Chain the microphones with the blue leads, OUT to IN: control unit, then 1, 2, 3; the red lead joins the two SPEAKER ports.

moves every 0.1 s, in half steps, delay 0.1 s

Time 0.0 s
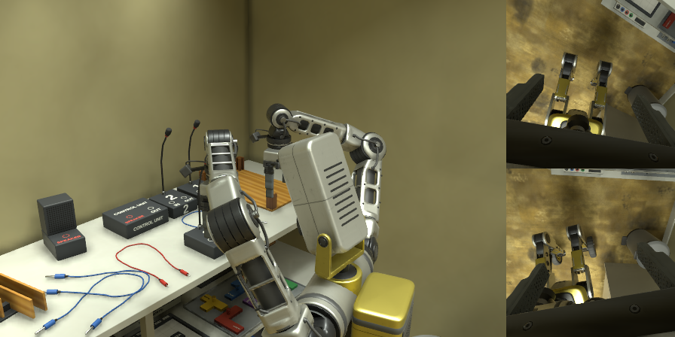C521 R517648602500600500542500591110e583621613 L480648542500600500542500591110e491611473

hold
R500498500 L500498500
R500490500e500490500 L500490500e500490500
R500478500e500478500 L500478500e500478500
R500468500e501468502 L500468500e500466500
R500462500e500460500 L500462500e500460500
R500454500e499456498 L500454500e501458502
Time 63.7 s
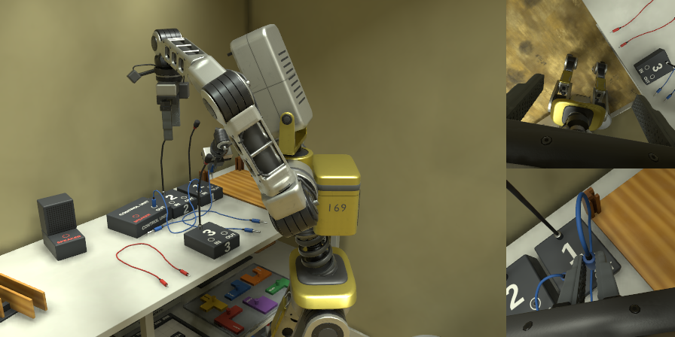C521 R456688748471572563591500542014e532613696 L450593563500600500501500600110e487557504

R487534519512492506500
R493518510505496504500
R498506504
hold
hold
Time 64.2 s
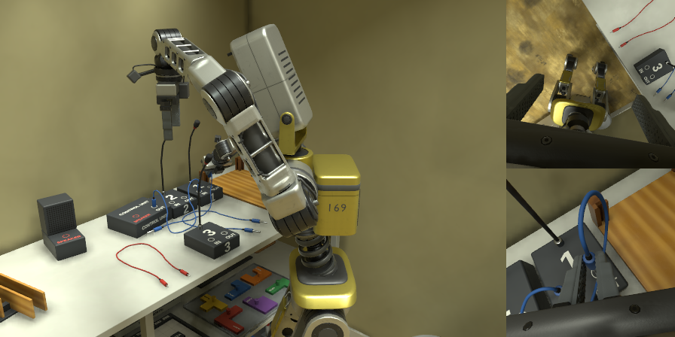C521 R454692751466567566589500546014e530615696 L450593563500600500501500600110e487557504

hold
hold
hold
hold
hold
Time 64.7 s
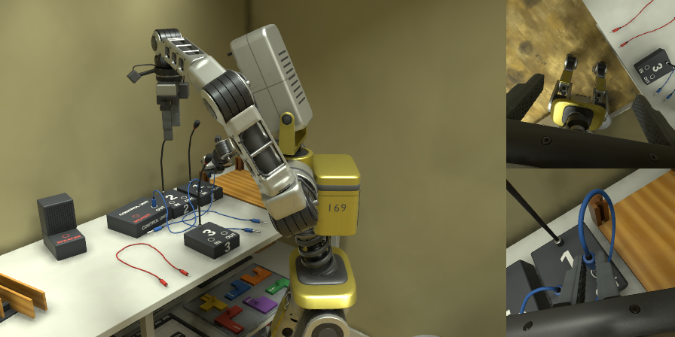C521 R454692751466567566589500546014e530615696 L450593563500600500501500600110e487557504

hold
R501508502
R501518502
R500518500
R500510500
R501510502
R501512502
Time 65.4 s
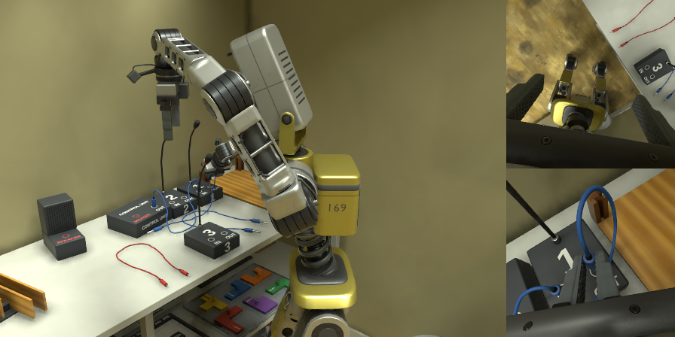C521 R454696751466567566589500546014e529617696 L450593563500600500501500600110e487557504

R500508500
hold
hold
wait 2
R500500497
hold
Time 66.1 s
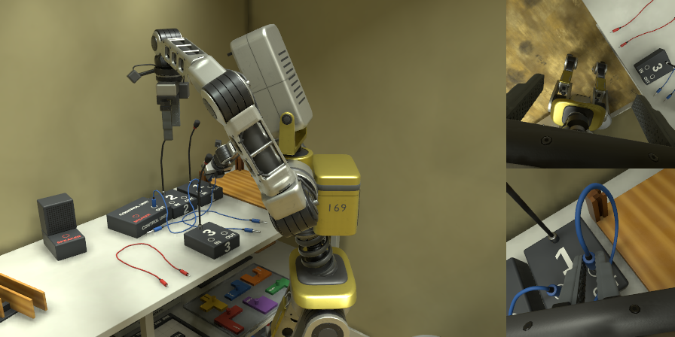C521 R454697751466567566589500546013e528617697 L450593563500600500501500600110e487557504

hold
R499514498
R499528498
R499532498500500500500
R499534498
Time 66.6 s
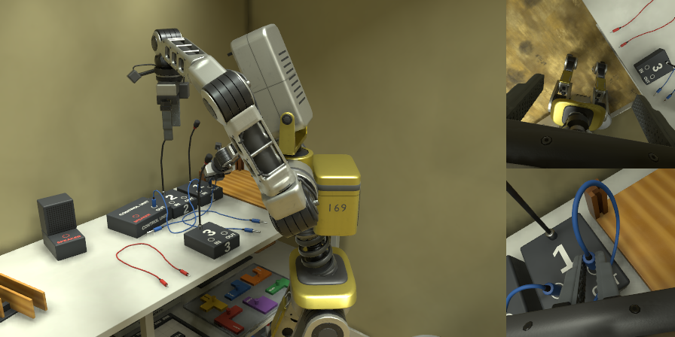C521 R454700751466567566589500546013e527619697 L450593563500600500501500600110e487557504

R500538500
R500544500
R499536498495500496500
R500532497492500496500
hold
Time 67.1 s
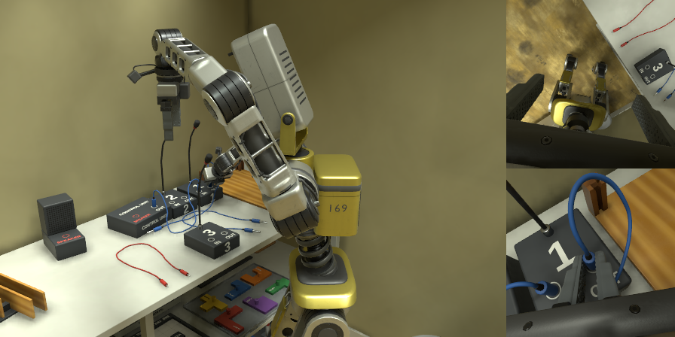C521 R454704751466565568589500545013e524621697 L450593562500600501501499600110e487557504

R499532498
R499532498495498496500
hold
hold
R499520498
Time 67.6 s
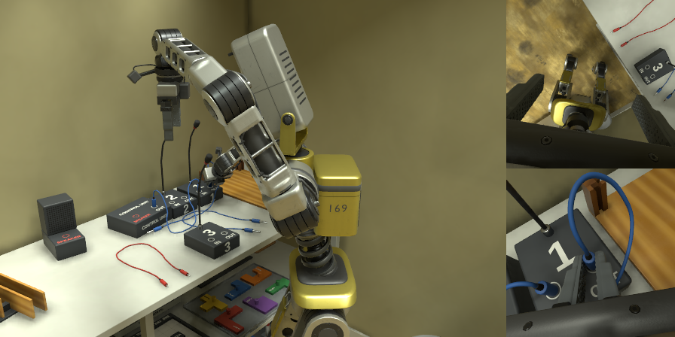C521 R454704751465565568589500545013e524621697 L450593562500600500501500600110e487557504

R499510498
R499504498
R499500498
R499498498497500500500
hold
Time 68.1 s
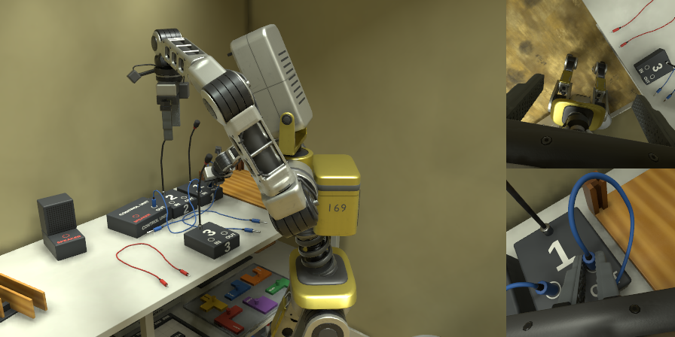C521 R454704751466567566589500546013e525621697 L450593563500600500501500600110e487557505

hold
R499498498500500500522
hold
hold
hold
R505496496
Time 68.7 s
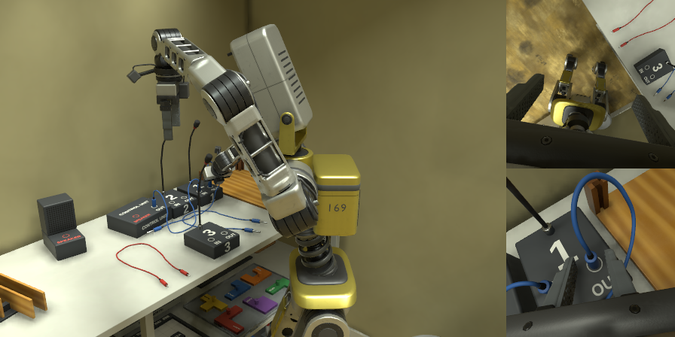C521 R454703751466567566589500546035e525621697 L450593563500600500501500600110e487557504

R508486487
R514470472500502500500
R520452456499506498500
R520442443496514498500
R514436438493522498500
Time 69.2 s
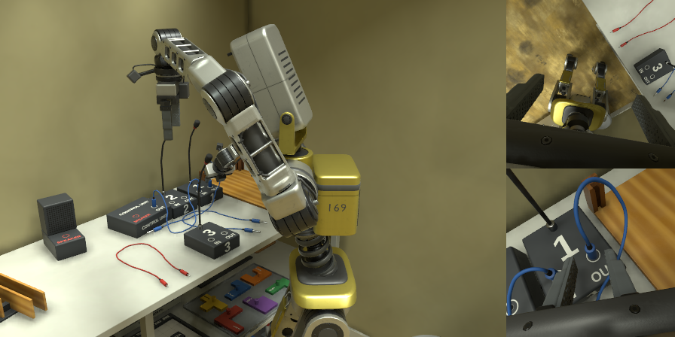C521 R457695743469568567590500543035e532613696 L450593563500600500501500600110e487557504

R505442442490530497500
R499458451485534496500
R494474458481532494500
R495484462479530495500
R495492466476528498500
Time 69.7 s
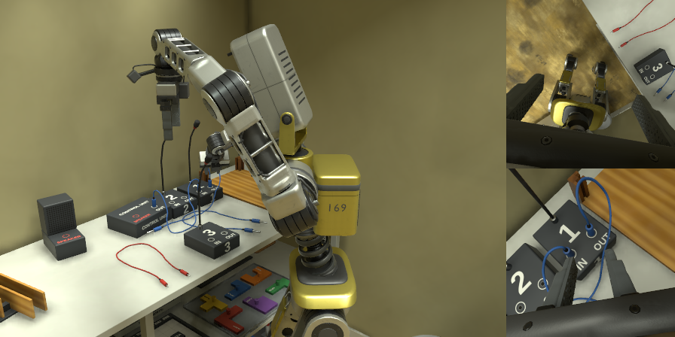C521 R458683729490577563599500516035e530614696 L450593563500600500501500600110e487557504

R495496466473528497500
R495498466472526498500
R495502466471524501500
R496502468472524503500
R495504466471524504500
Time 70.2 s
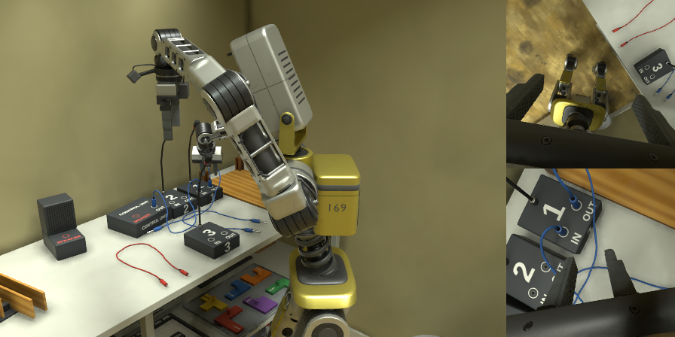C521 R457682721503590544600500493035e526618697 L450593563500600500501500600110e487557504

R495506466471524504500
R494504468472522506500
R492504469471522508500
R492506469470522510500
R492506469471522511500
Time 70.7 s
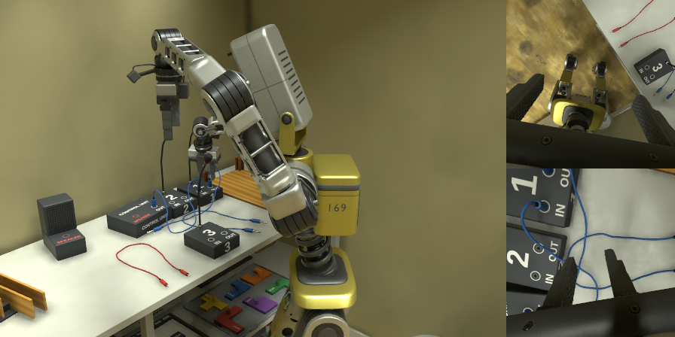C521 R455684711504599514595500469035e524620697 L450593563500600500501500600110e487557504

R492506469473522510500
R489504468474522512500
R486506468473522514500
R486506471473522514500
R483506470475524516500
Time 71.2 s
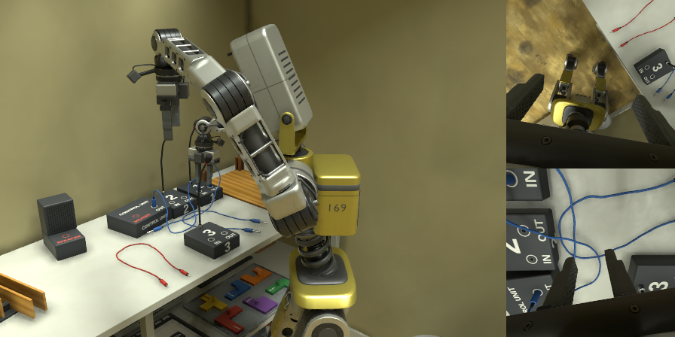C521 R453685703494599491588500452035e526618697 L450593563500600500501500600110e487557504

R479506471476524518500
R476508470477524516500
R466510470480524517500
R454514471480526517500
R441524474483528517500
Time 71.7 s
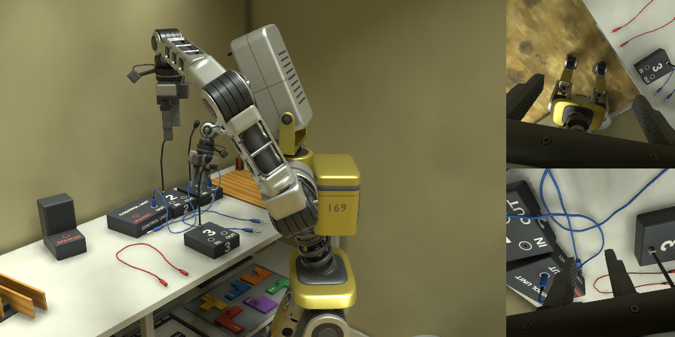C521 R445687694473592472573500431035e527618697 L450593563500600500501500600110e487557504

R426538477488528514500
R426550480491524511500
R438554486492520513500
R456550490494516512500
R472540496494510509500
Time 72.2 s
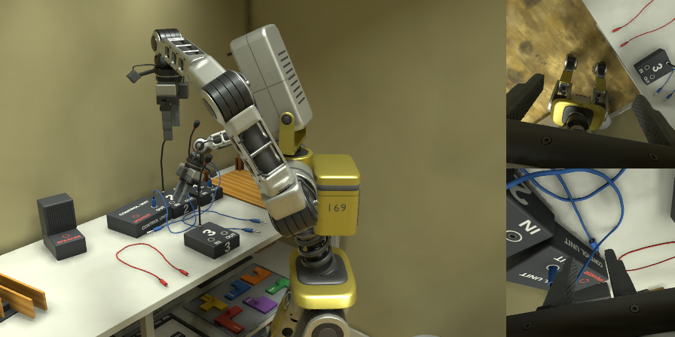C521 R428698689456585470556500417035e519625697 L450593563500600500501500600110e487557504

R486524498496506505500
R494510499
hold
hold
hold
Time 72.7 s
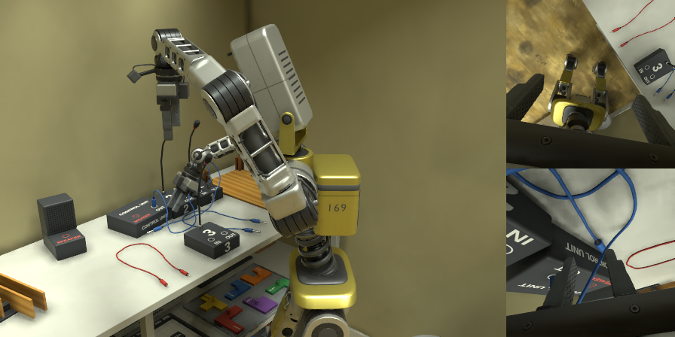C521 R424704688451582470552500414035e516628696 L450593563500600500501500600110e487557504

hold
R500508500500500500485
R500520500
R500532500
R501540502
R502546499
R500544500
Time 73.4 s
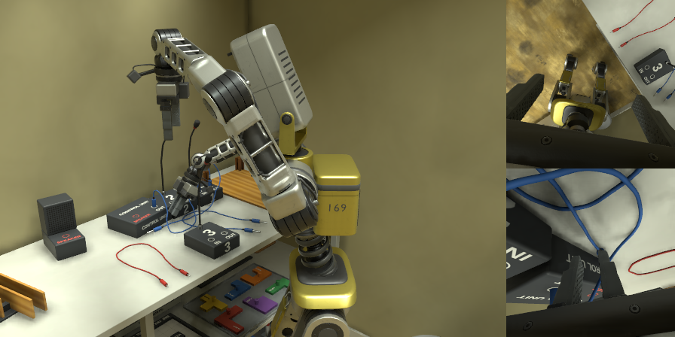C521 R424710688451582470552500414020e514631696 L450593563500600500501500600110e487557504

R502536499e488510497
R500524500501500502500
R498512501
hold
hold
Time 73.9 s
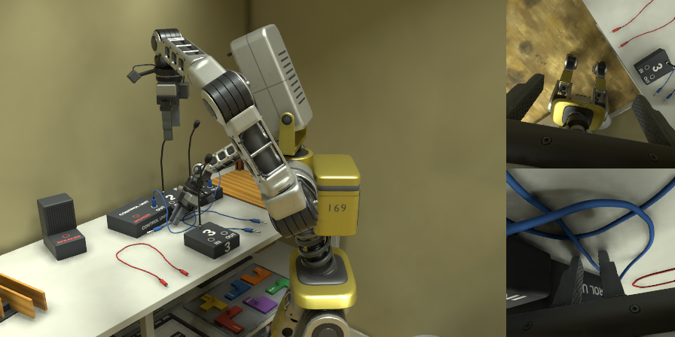C521 R424719688451582471552500414020e511634695 L450593563500600500501500600110e487557504

R502498499500500500480
hold
R500500500
hold
hold
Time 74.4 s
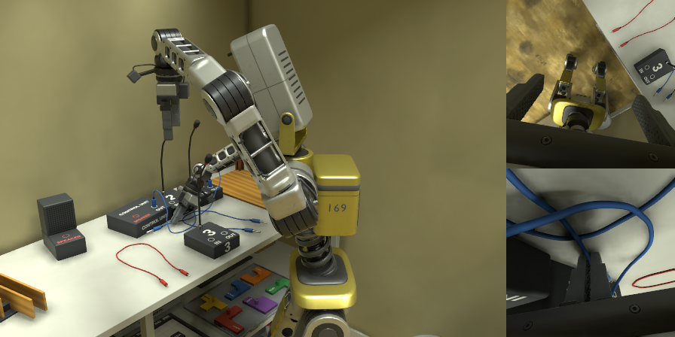C521 R424718688451582471552500414003e511634695 L450593563500600500501500600110e487557504

hold
R508494507
R516490515500502500500
R529488526
R536488533500504500500
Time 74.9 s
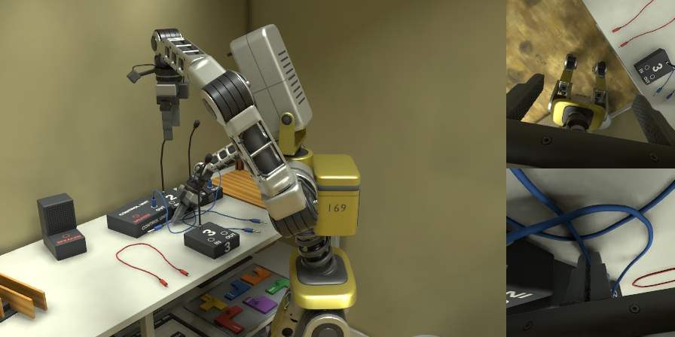C521 R426717689450582471551500414003e513633695 L450593563500600500501500600110e487557505

R541490537500504500500
R543494535500504500500
R545498534499506498500
R546500533499508498500
R550500528500508500500
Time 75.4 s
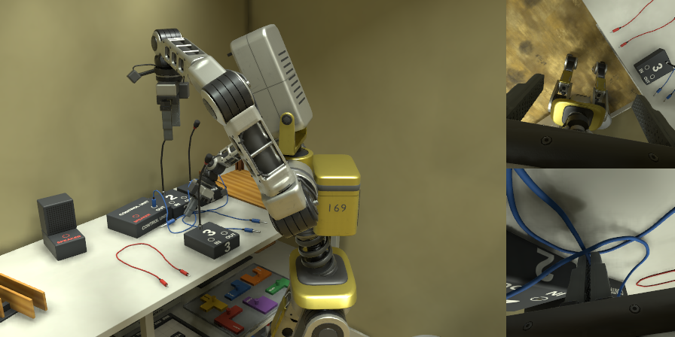C521 R437715699450582473548500412003e520626697 L450593563500600500501500600110e487557505

R553502521500510500500
R552506517500512500500
R549510516500510500500
R539510513500508500500
R529508509500506500500
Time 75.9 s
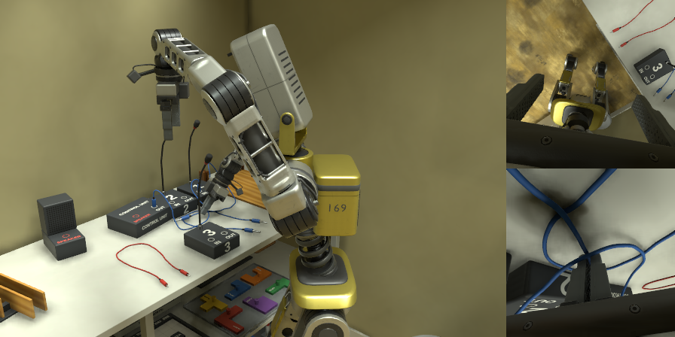C521 R452717705447582478538500408003e527619697 L450593563500600500501500600110e487557505

R515506504
R504502502500502500532
hold
hold
hold
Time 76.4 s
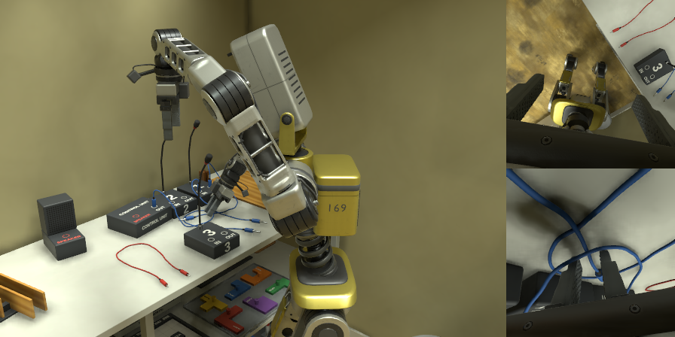C521 R455718706446582479536500407036e527619697 L450593563500600500501500600110e487557505

R500498500
R499486498
R495472496498498501500
R483454490498496504500
R467442482498496507500
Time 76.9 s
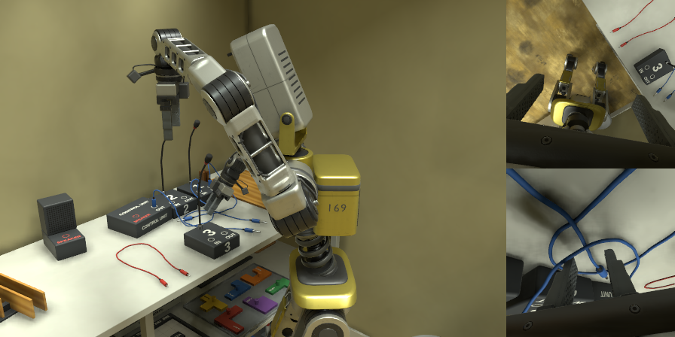C521 R454713705446581478537500407035e529616696 L450593563500600500501500600110e487557505

R450448475497494510500
R442466471494492512500
R448484473494492512500
R461494481496496508500
R480496490499498506500
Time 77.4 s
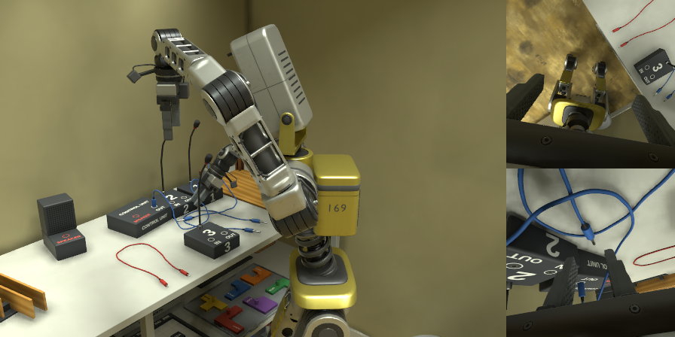C521 R442704699441576472542500409035e528616696 L450593563500600500501500600110e487557505

hold
R500500500500500500500
hold
hold
R499508498500498503495
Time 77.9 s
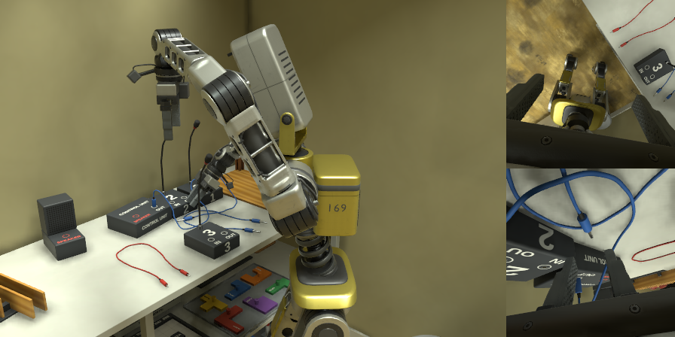C521 R439703698439574472543500410035e527618697 L450593563500600500501500600110e487557505

R496518498498496504500
R492532499496494508500
R490544497494492509500
R490550497496494508500
R493548498498496504500
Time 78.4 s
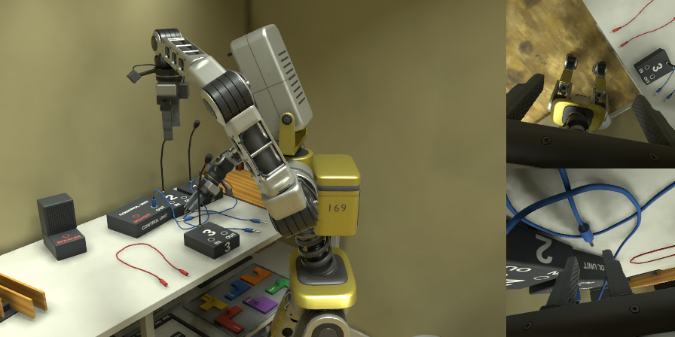C521 R438710698437570467547500412030e523623697 L450593563500600500501500600110e487557504

R499538498500498503500
R500526500
R500512500
hold
hold
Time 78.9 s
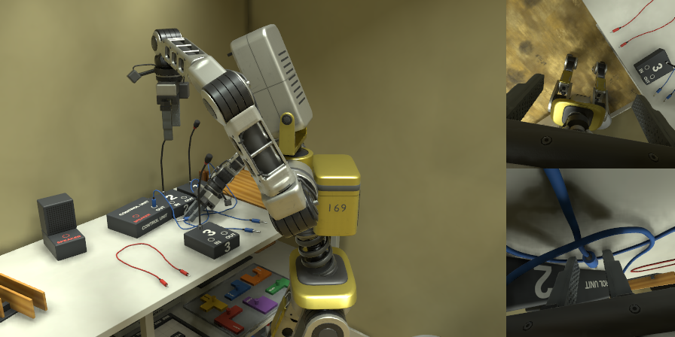C521 R437718697436568465548500412030e519629696 L450593563500600500501500600110e487557504

R500502500500498500470
hold
hold
hold
hold
hold
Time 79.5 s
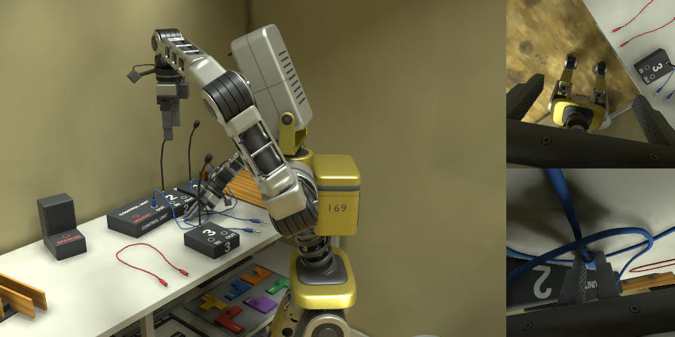C521 R437718697436568464549500413013e518629696 L450593563500600500501500600110e487557504

R500490503500500497500
R498472504502498493500
R497446502506496491500
R498428501508494487500
R498412501510490483500
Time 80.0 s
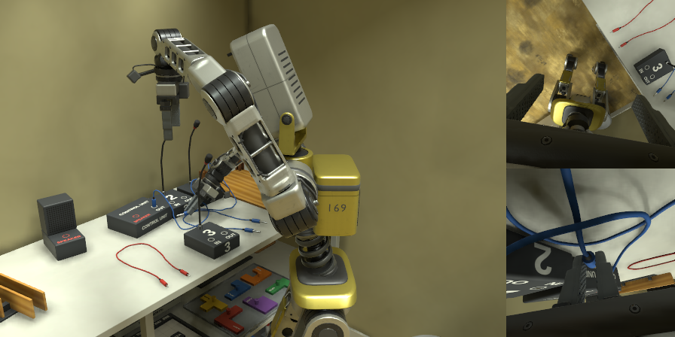C521 R437708698442574465552500414013e522624697 L450593563500600500501500600110e487557505

R500406497512486479500
R507412490517484475500
R512428479518484474500
R515456467520482476500
R518484457519478479500
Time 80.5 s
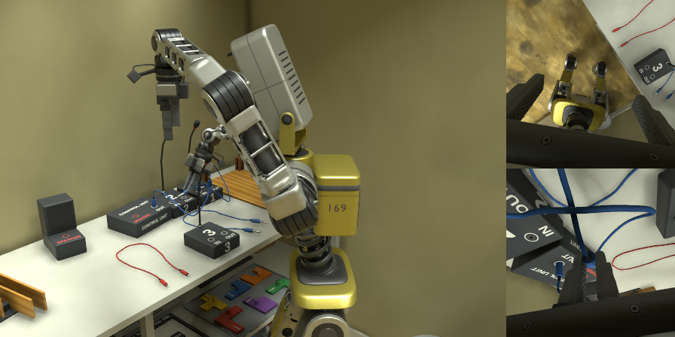C521 R438688694462587470562500422013e526618697 L450593563500600500501500600110e487557505

R514502465517474480500
R508508477517474483500
R502506489517474485500
R499504498517472485500
R495502504518470487500
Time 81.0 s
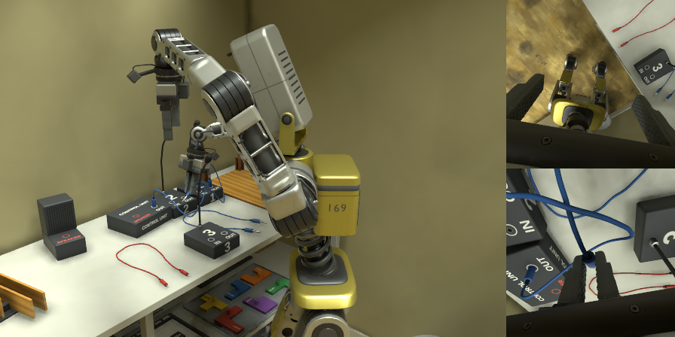C521 R441688687484596479579500439013e522621697 L450593563500600500501500600110e487557505

R492502506519470489500
R491500509517470490500
R489500513519470491500
R488500514520470493500e469514495
R488500514520470493500e474510494
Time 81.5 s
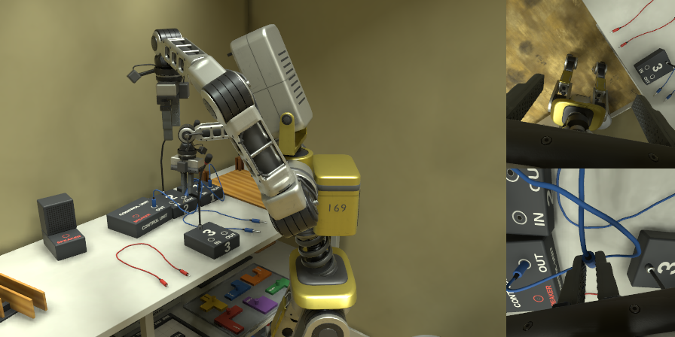C521 R438688690498600496594500467013e511629696 L450593563500600500501500600110e487557504

R487498517518470494500e476508495
R486500518519470496500
R484498519520470497500
R484498519520470497500
R483496520520470500500
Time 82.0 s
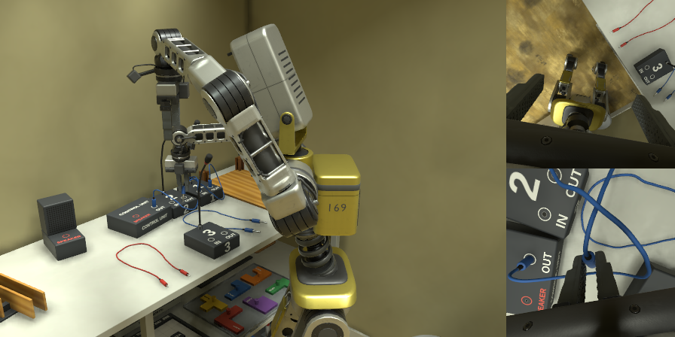C521 R434688695501599514600500495013e506631694 L450593563500600500501500600110e487557504

R481496521520470500500
R481496521521470502500
R481498521520470503500
R481498521518470504500
R481498521519470506500
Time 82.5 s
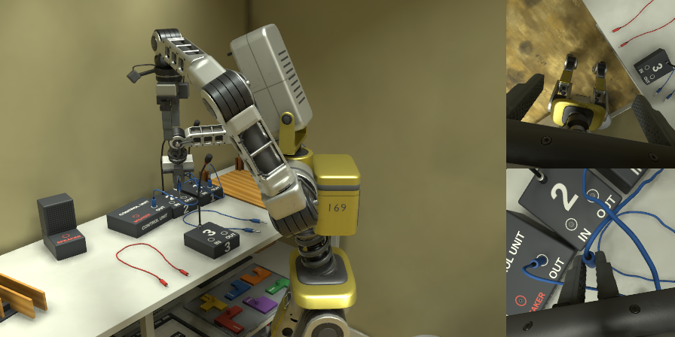C521 R429687701492595531597500524013e505632694 L450593563500600500501500600110e487557504

R481498521520472507500
R480500520520472507500
R480502520520470507500
R478502521520470510500
R478504521519472513500
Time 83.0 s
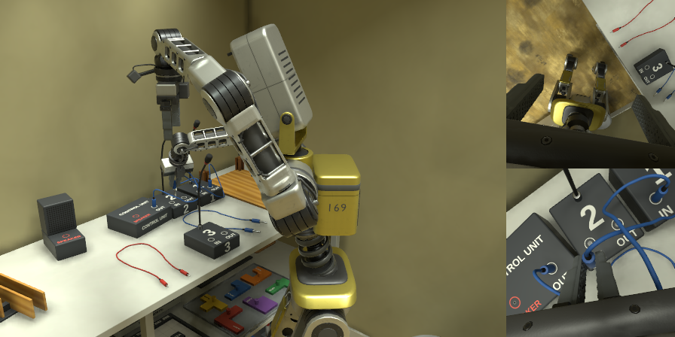C521 R424687706477587543588500548013e507631695 L450593563500600500501500600110e487557504

R480510520519474513500
R485520521519480513500
R489530518518488514500
R497530512513498511500
R504524505506506505500
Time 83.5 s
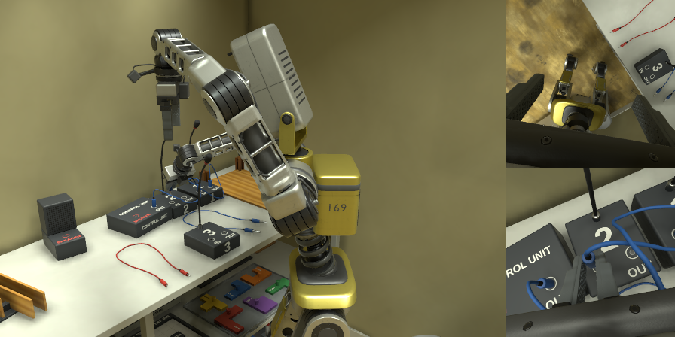C521 R420693712458574553578500562013e511631695 L450593563500600500501500600110e487557504

R504514502
hold
hold
hold
hold
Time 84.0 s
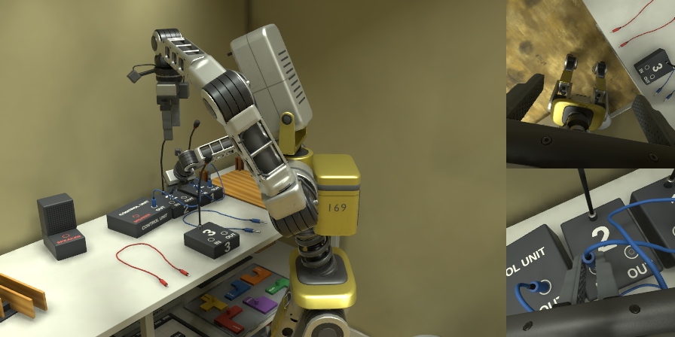C521 R420695712459573554580500560013e510632695 L450593563500600500501500600110e487557504

hold
R500504500
R501510502
R501512502
R500510500
